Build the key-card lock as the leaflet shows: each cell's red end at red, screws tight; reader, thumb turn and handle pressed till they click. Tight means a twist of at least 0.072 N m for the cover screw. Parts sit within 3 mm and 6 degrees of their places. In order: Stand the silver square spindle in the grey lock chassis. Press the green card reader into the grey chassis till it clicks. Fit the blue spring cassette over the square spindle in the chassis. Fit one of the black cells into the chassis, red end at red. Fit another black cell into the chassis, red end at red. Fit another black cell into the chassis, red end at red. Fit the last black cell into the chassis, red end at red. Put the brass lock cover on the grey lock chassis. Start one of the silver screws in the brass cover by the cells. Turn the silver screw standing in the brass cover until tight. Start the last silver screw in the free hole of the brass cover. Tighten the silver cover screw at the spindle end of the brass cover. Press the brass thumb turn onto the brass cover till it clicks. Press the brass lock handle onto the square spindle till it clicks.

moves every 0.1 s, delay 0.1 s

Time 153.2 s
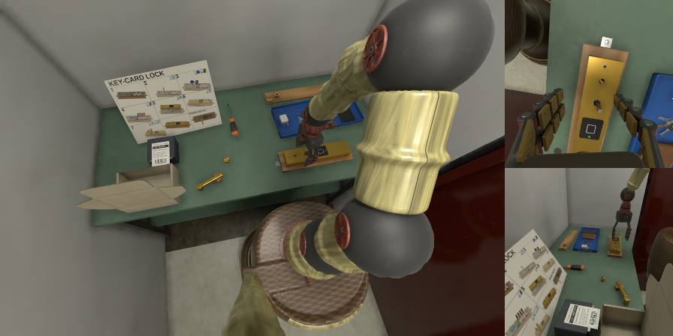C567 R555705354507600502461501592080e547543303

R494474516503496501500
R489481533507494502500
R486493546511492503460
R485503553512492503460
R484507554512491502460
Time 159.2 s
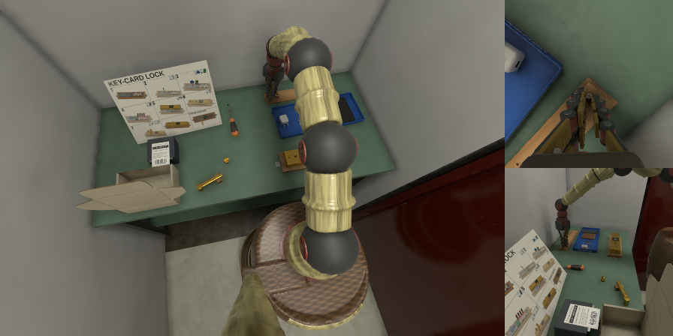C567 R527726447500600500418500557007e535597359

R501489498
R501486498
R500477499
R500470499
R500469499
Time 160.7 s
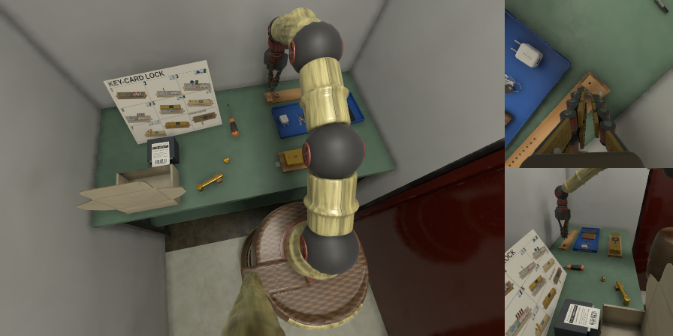C567 R528706446500600502418499557007e536583352

R534485470515503500500
R540495466517503500500
R541500465517503500500
R542502464512503499500
R542502463506504498500
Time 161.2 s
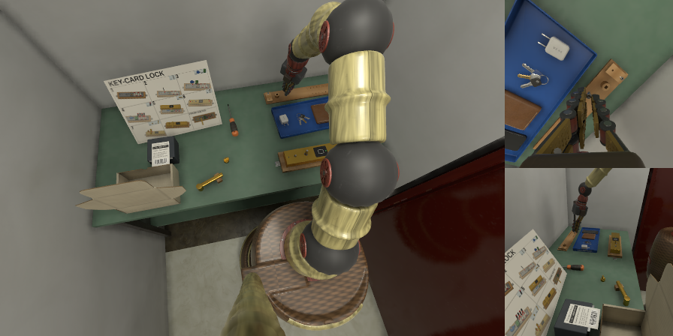C567 R545700432500596529421482559007e544561333

R542501463502504498500
R541500463499504498500
R541499462498504498500
R542499462498504498500
R542498461498504498500
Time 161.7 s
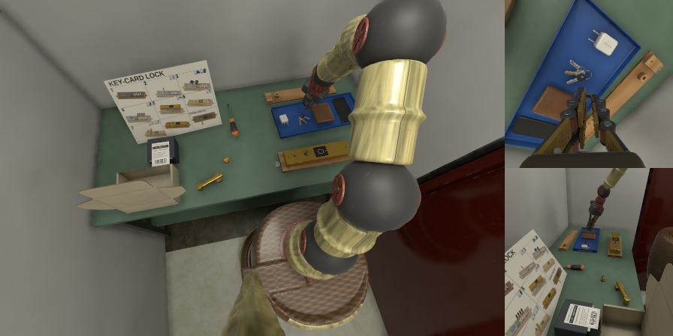C567 R566701412504594534425481563007e553554322

R542497462497505498500
R541496462495505498500
R541496462493504499500
R541495462489503501500
R541494461486503503500
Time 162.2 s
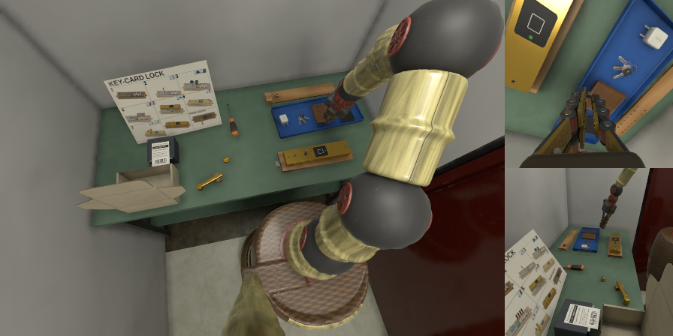C567 R587700393509596528429486569007e561549313

R539496464485503504500
R535501467485503504500
R528509473488503504500
R521515479491503503500
R512518487495502502500
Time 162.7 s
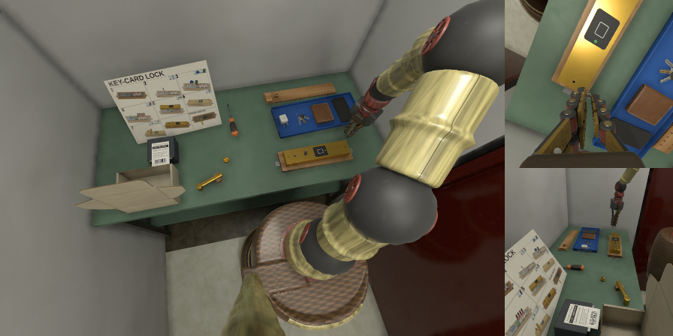C567 R606701375502600505434497575007e572550312

R506517493497501500500
R502513496499500500500
R500508498
hold
hold
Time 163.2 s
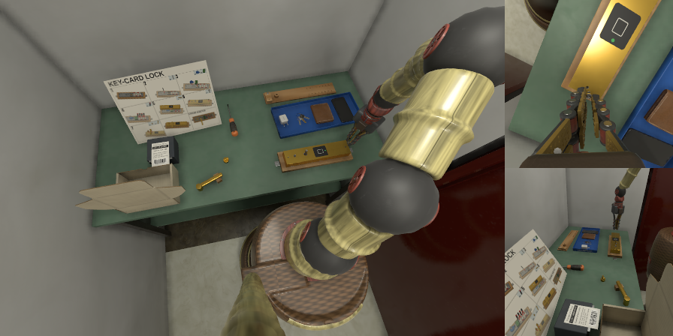C567 R609710371499600500435500576007e577556316

hold
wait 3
R498499499
hold
hold
hold
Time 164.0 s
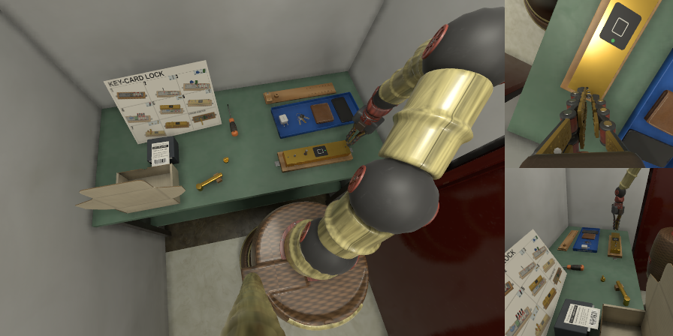C567 R609710371500600500435500576007e577556316

R501498498
R503499498
R504500498
R504501498
R503504498500500499500
R501507498
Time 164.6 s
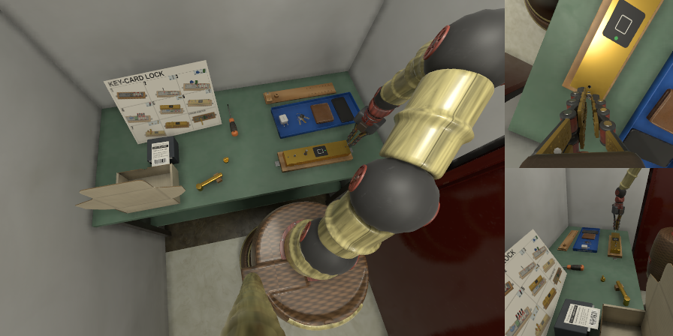C567 R611711371499600500435500576007e578556316

R499508498
R498506499500500500500
R499504499
R499502499
R499503499
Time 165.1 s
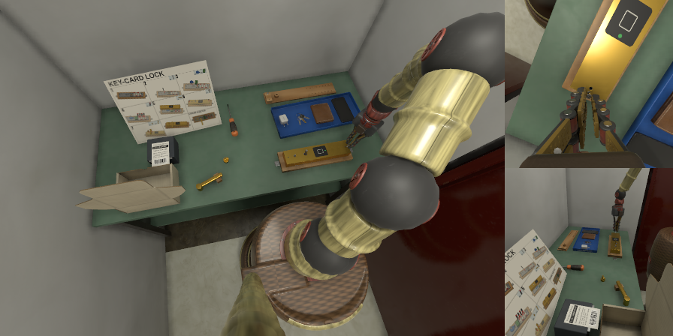C567 R611714371500600500435500576007e579559318

hold
hold
R499501499
R499499499
R499495499
R499493499
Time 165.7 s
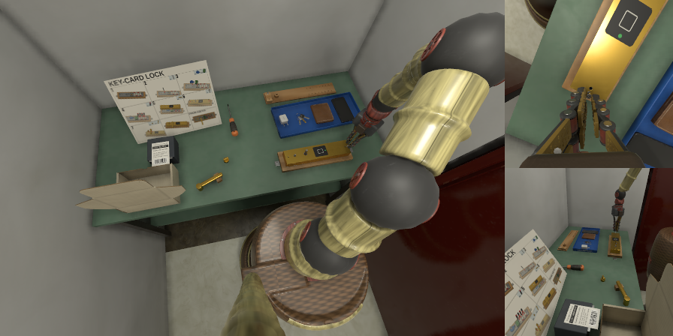C567 R611714371500600499435500576007e580559319

R499496498
R499503498
R500505499
R500503500
R500502499
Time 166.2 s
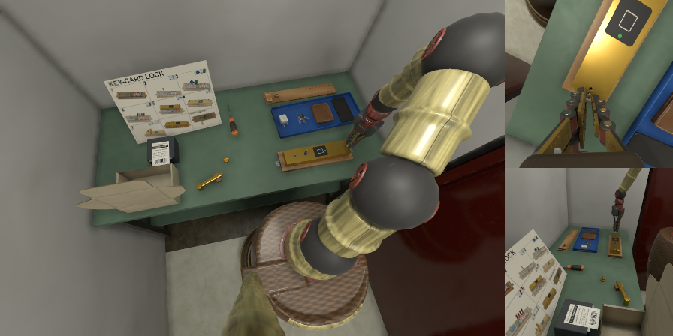C567 R611714371500600499435500576007e580559319

hold
hold
R500500499
R500497499
R499491499
R498485498
